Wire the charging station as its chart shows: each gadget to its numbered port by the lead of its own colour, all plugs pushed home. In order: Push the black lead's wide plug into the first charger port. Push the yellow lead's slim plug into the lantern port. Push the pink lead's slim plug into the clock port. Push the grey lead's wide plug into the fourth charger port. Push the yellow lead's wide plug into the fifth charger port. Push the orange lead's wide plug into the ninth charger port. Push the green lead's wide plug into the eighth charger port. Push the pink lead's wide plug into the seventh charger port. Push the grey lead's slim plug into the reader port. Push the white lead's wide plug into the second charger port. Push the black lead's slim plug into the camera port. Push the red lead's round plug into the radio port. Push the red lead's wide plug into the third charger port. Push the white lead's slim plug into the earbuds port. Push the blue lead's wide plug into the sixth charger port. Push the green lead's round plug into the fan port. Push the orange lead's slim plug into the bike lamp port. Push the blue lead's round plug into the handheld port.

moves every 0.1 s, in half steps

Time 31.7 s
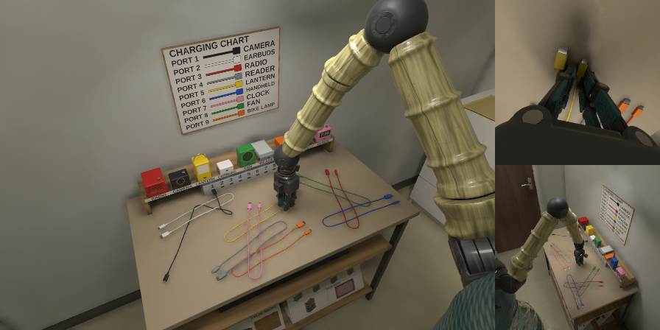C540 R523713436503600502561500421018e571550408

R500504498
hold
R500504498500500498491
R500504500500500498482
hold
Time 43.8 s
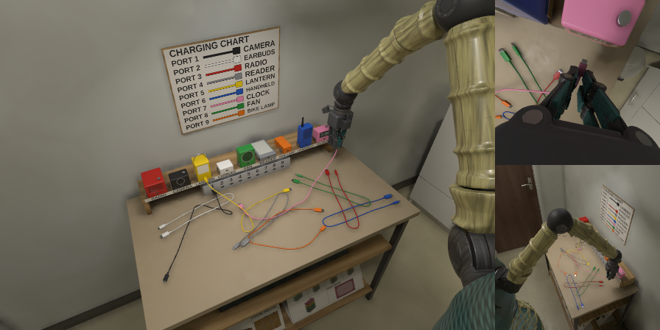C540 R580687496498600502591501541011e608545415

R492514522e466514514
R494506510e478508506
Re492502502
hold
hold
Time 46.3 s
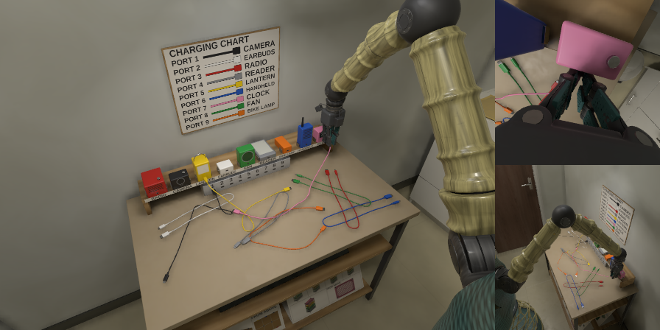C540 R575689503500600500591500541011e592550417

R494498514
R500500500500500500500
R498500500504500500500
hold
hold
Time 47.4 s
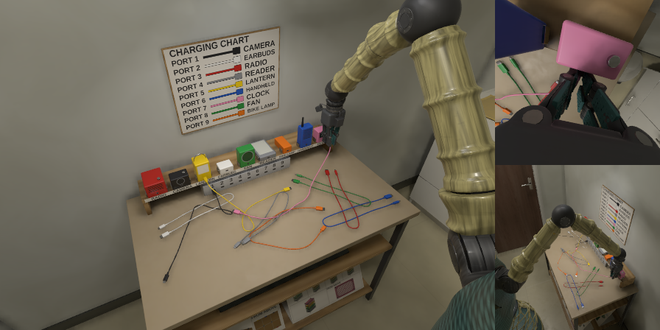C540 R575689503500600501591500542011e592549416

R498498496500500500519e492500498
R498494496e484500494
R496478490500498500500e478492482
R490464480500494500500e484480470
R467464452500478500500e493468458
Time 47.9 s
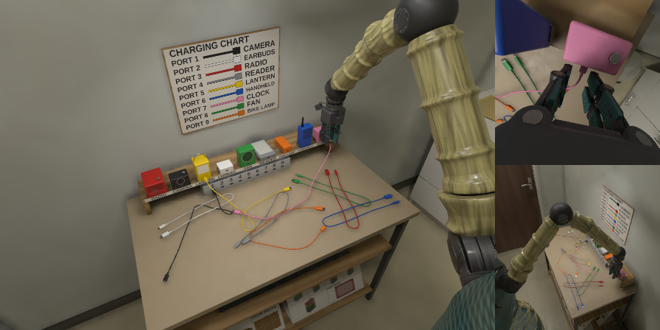C540 R574685501500600501590500543030e588547412

R441474423498462500500e497464450
R423484407498454500500
R415494401498450500500
R413498399498448500500
R413498399498448500500
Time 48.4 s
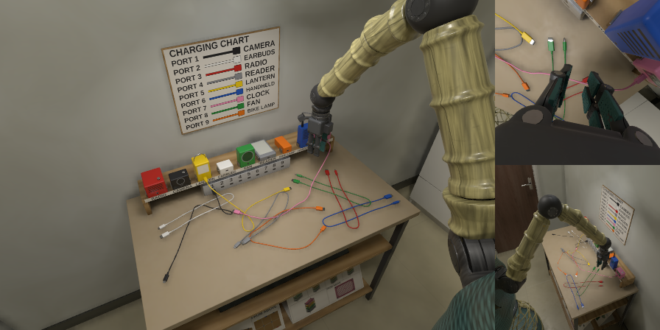C540 R555682477500600500565500576030e586538399

R415498401500448500500
R415498399498448500500
R415498399498450500500
R413498401498450500500
R413498401498448500500
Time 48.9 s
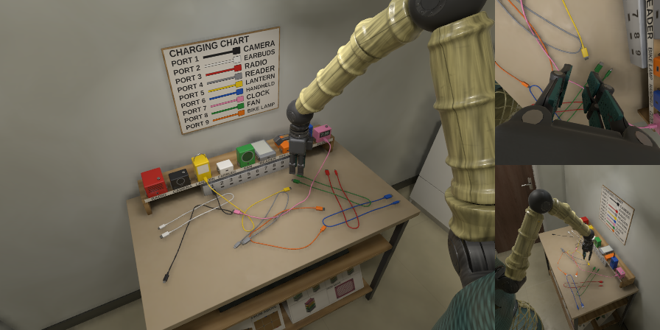C540 R532682450501600501522499598030e582534388

R413498401498448502500
R415500401498448502500
R415500401498450500500
R413500399498450500500
R413498401500448500500
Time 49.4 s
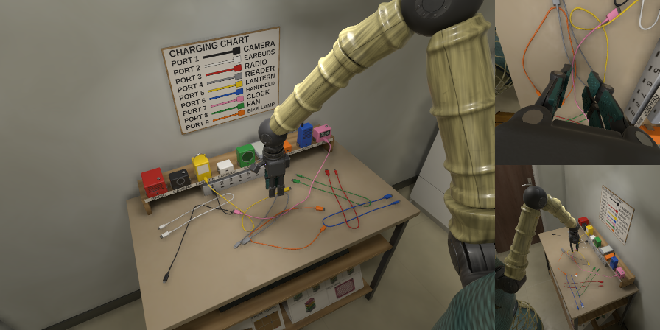C540 R509682422502600501474500597030e574533381

R413500401500448500500
R417506405498452500500
R437528429498464502500
R461548455498476502500
R480558478498488502500
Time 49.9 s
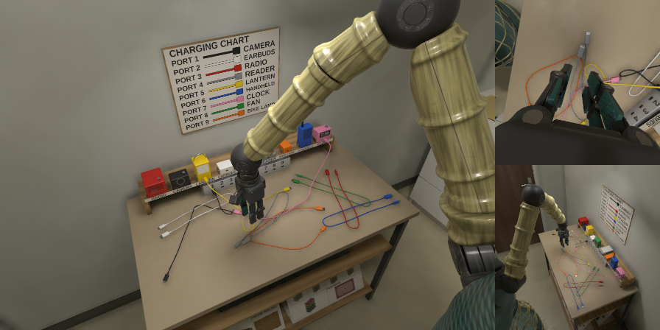C540 R491688401502600502440500580030e563537377

R492556492
R498554498
R500552500
R500550500
R500544500
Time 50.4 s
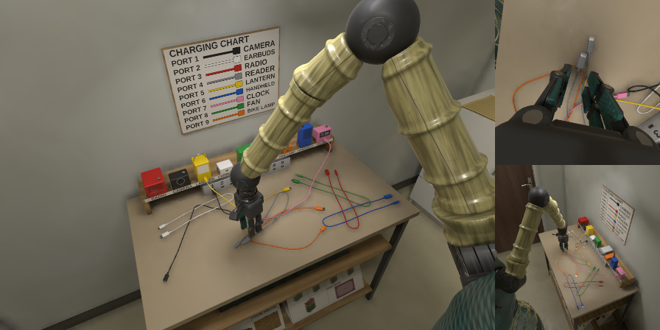C540 R490702400502600501438500579030e552544380

R500530500
R502520500
hold
hold
hold
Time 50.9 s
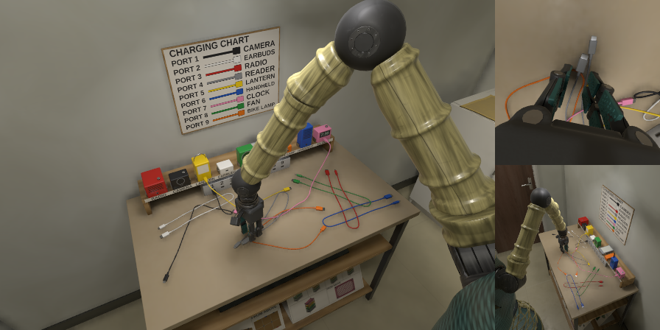C540 R490707400502600501439500579030e549547382

hold
R502508500500500500491e490504494
R504518502e484510496
R502522500e484512502
R500520500e488512506
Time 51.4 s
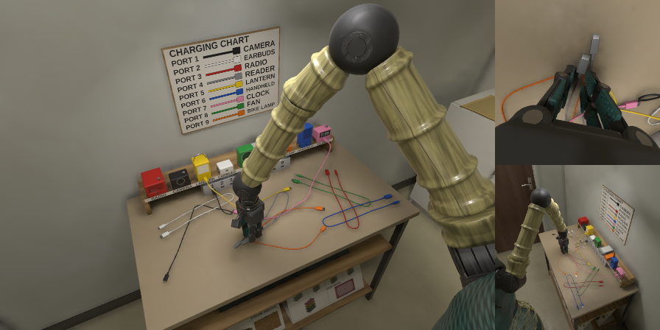C540 R491711400502600501439500579021e547549381

R500514500e490508504
R500508500e494506502
R500504500e496504500
Re498502500
hold
hold
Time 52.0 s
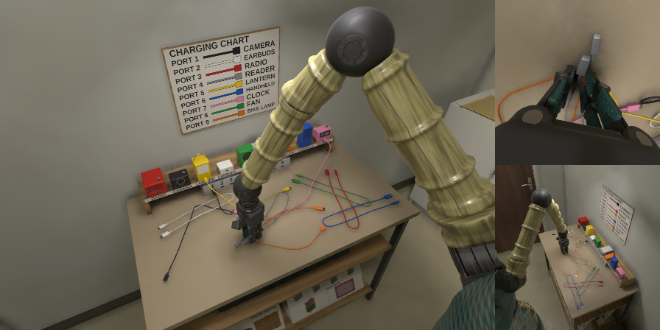C540 R490712401501600501439500579021e545550382

R502502498500502498479
hold
R500502500
R500500500
R500488500
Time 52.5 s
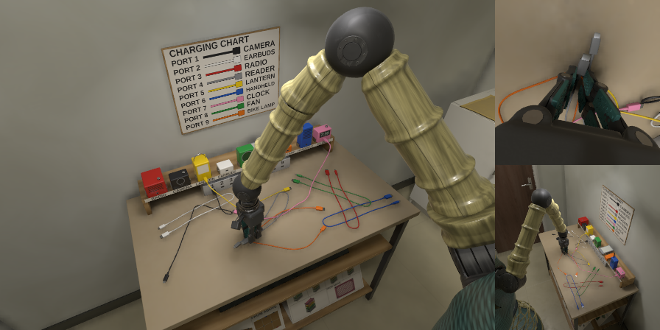C540 R491713401502600501439500579015e545550381

R500476500
R502474498
R500480498
hold
R500498500
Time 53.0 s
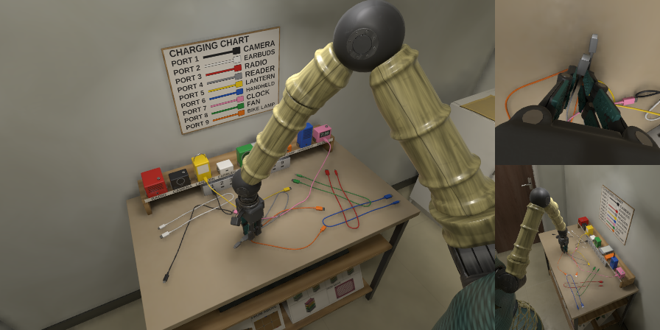C540 R491708400502600501439500579015e548547380

hold
hold
hold
R500480500
R500456500
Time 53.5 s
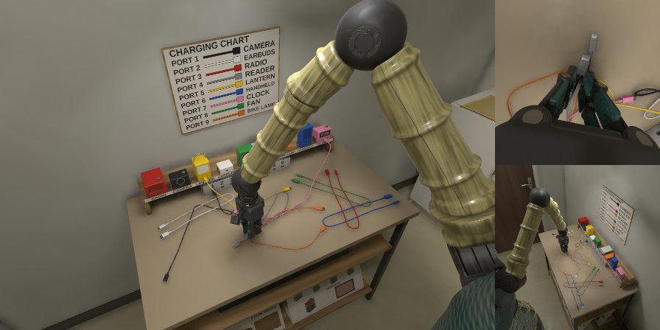C540 R491705401502600501439501579015e549546380

R500432500
R500418502
R498410512500510502500
R498416524500526502500
R497444546500550502500
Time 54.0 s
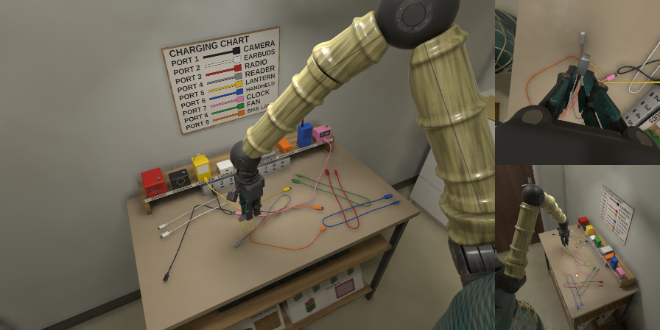C540 R490684404501600501450499587015e563536376

R495474568498572502500
R493494580498584502500
R493500582500586502500
R493500578502584504500
R493500578504584504500
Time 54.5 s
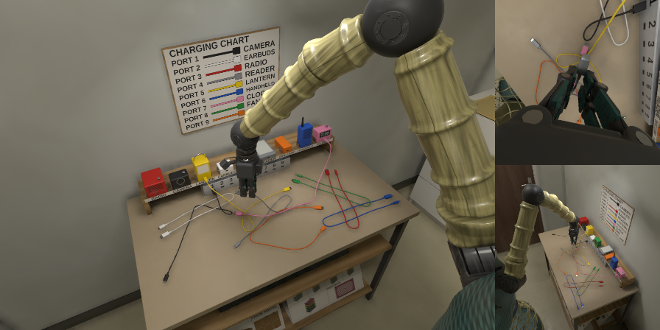C540 R488682426498600500525501597015e558539374

R495500580504584504500
R495500580504584502500
R495504578504584502500
R493510574506578502500
R493528562504558502500
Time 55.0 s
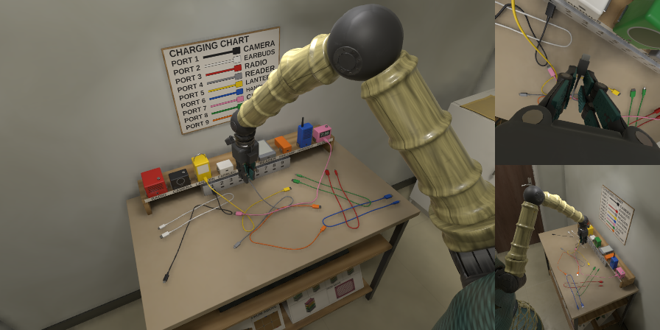C540 R487684447497600505585500553015e544547371

R493544544502538502500
R496550526502520500500
R498546512
R496542506
R496542506
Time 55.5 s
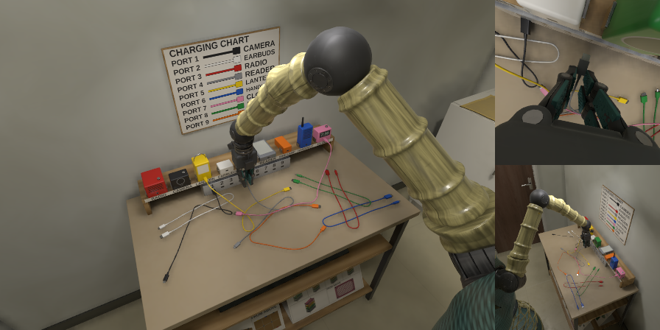C540 R485696452498600506591499541015e535556376

R496544508e482526516
R498542506
R498540506
R498536506
R498528504
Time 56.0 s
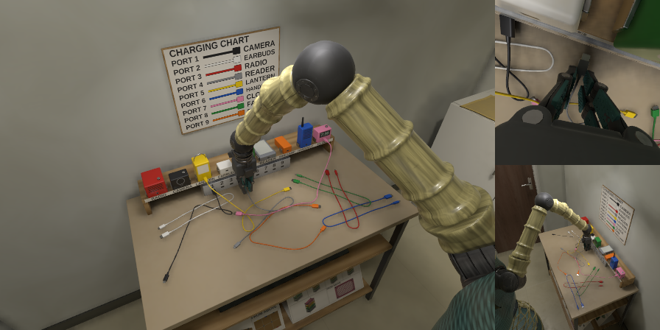C540 R484708454498600506591499542015e531563381

R498518502
hold
hold
R500498498
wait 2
R500498504
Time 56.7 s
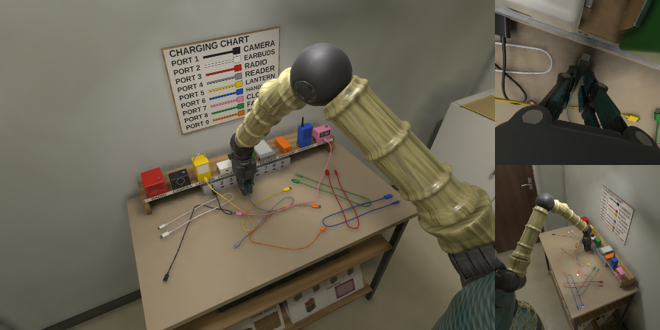C540 R484709455498600506591499542015e530564382

R498498508
R498498510498500500500
R496498510
R496498510500500502500
R496502510504500502500
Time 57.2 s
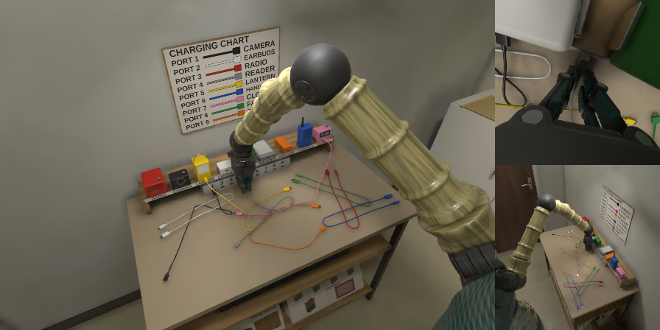C540 R483709457497600505591500542015e530565384

R496502508508500504500
R496502508510500504500
R494502512508500504500
R494502512506500502500
R494500512
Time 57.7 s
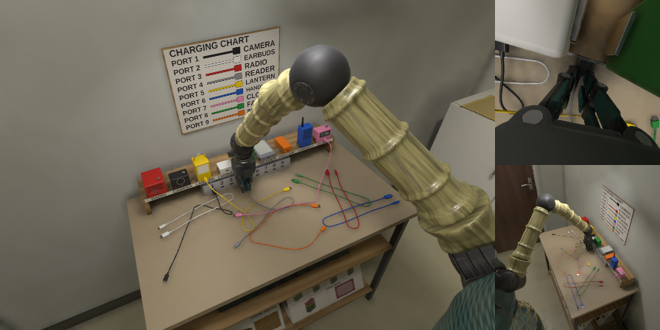C540 R483710459495599511591500541015e530565383

R494500512
R494500512
R492500514
R500500500502500502500
hold
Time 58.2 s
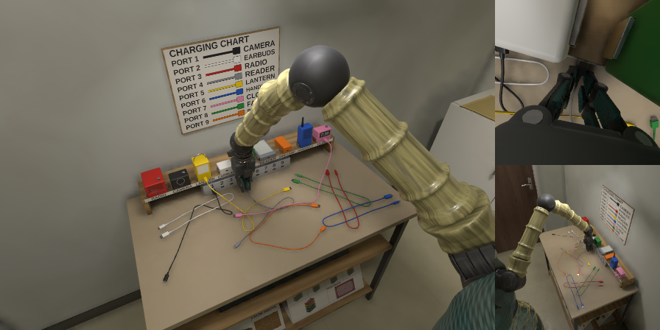C540 R483710459495599510591500541015e529566383

hold
hold
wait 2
R500500498
R500500496
hold
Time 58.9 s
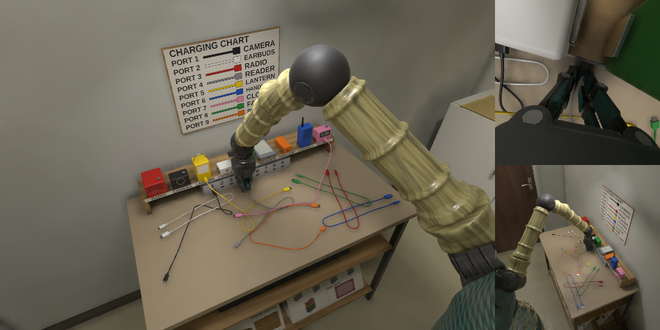C540 R483710459495599511591500541015e530565383

hold
R500500496500500500515
hold
R500498498
hold
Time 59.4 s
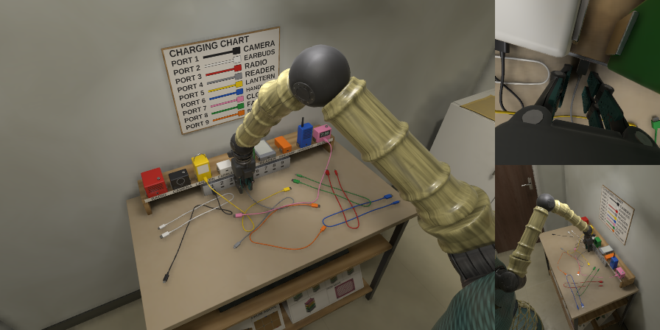C540 R483710459495599511591500541030e530565383

R502488500
R504468496500502500500
R518454492500520500500
R540450491498550500500
R556464491498572498500
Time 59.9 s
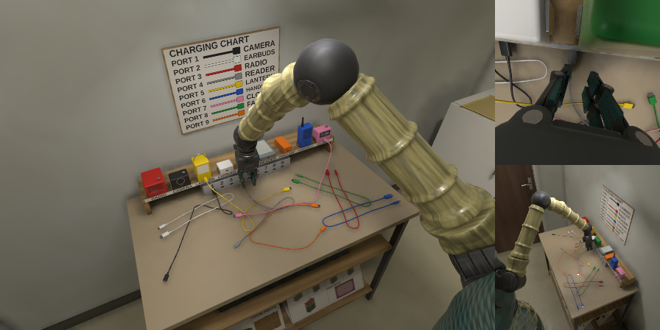C540 R489700458497599511598501518030e531560376

R562484491498582498500
R566498491496586498500
R566500493496586500500
R566500493496586500500e469520464
R564498493498586500500e470522468
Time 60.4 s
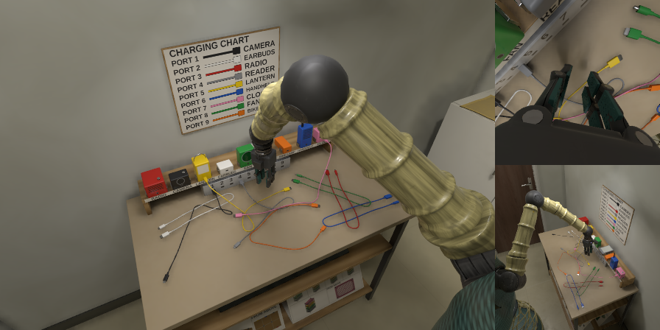C540 R506700456504600507581500441030e524563364

R562502493498584500500e474522476
R560508493498578502500e478522486
R548520495498562502500
R530532494498540500500
R516534496500522498500
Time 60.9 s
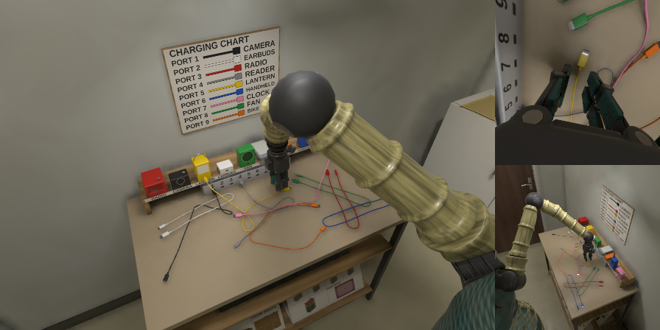C540 R519705455506600502537500407030e518568362

R506526498
R502512500
R500504500
hold
hold
hold
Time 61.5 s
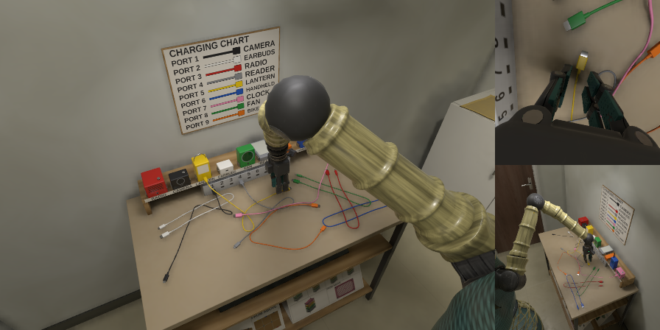C540 R519708455506600502535500406030e517571363

R502508500500500502492
R502518500498498502500
R502522500
R500520500
R500514498
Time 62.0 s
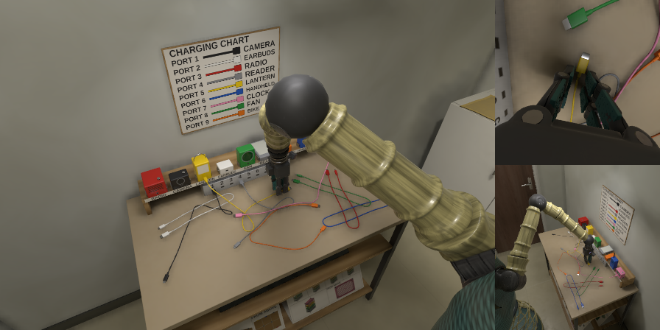C540 R519712455505600501536499407022e517572367

R500510500
hold
R500502500
hold
hold
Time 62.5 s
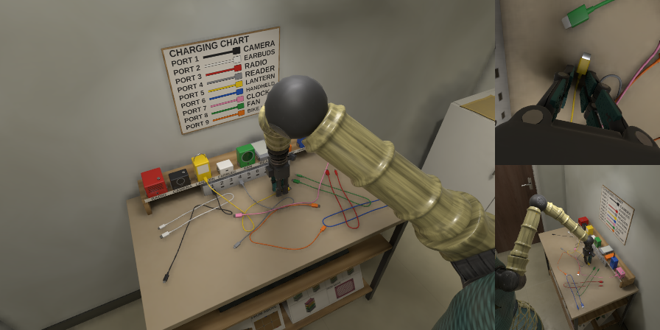C540 R519713455505600502536500407022e517573367

R502500498502500500478
hold
hold
R498498500
R498482500
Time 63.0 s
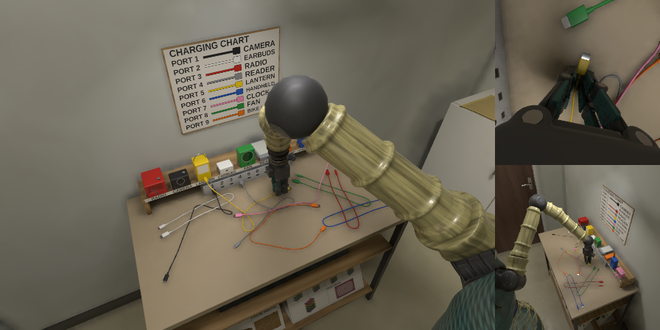C540 R519713455505600502536500407015e517572367

R498460500500496500500
R490440498500478500500
R480436498500458500500e524460478
R470454498500438500500e528464492
R462478497500426500500
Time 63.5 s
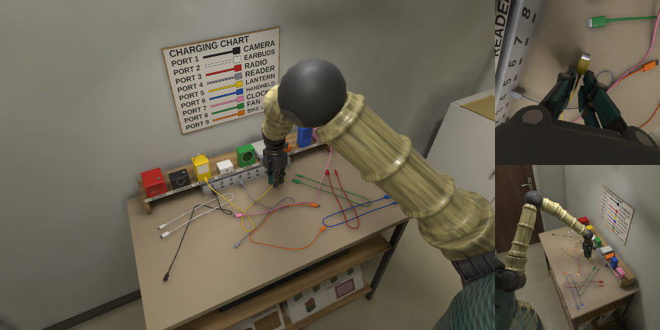C540 R514700454504600504567500426015e522564363

R462494499498422500500
R460496499500420500500
R460498497500418502500
R460498495500418502500
R460500497500420502500
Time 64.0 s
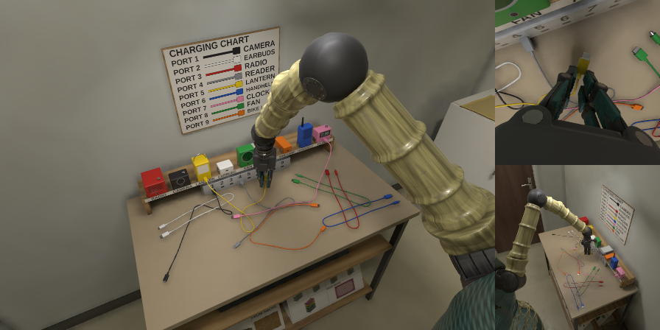C540 R503699454500600506600500492015e532556371

R458504501500422502500
R462518507500432500500
R466532514500444500500
R476538516500466502500
R486534516500486502500
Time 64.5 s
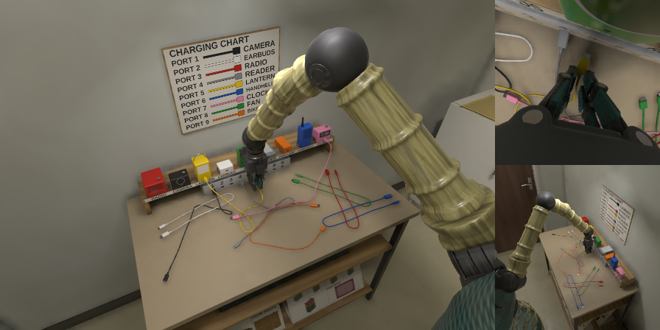C540 R495706457498600505591500541015e537558385

R494522510e488520516
R496512506
R500506502
hold
hold
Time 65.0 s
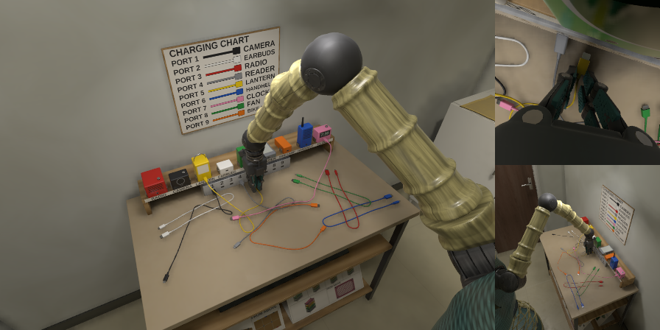C540 R494709458497600505591501541015e536561387

hold
R500498500
R498498504
R496500508502500500500
R496500510
R496498510
